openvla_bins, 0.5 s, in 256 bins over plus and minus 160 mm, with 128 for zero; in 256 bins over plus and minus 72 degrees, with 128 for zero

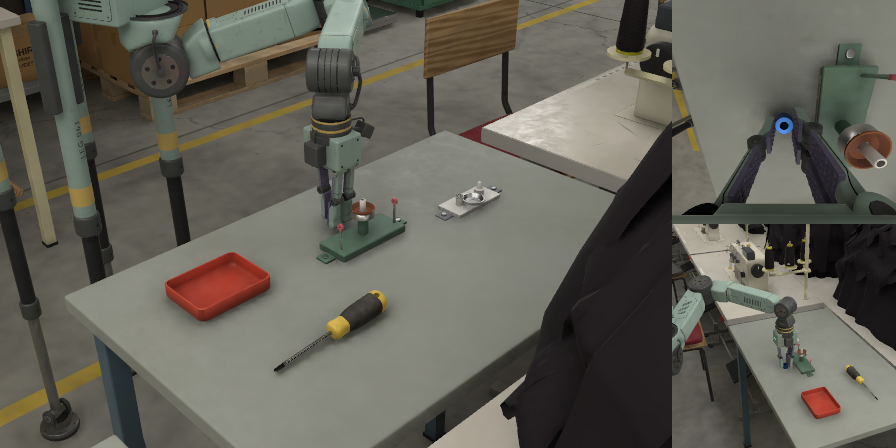R -4 -22 1429, 2 86 50, 67 36 -65, 20. Base. Camera 725, -2 -86 -50

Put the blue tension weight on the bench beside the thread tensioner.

128 128 128 128 128 128 66 128 128 128
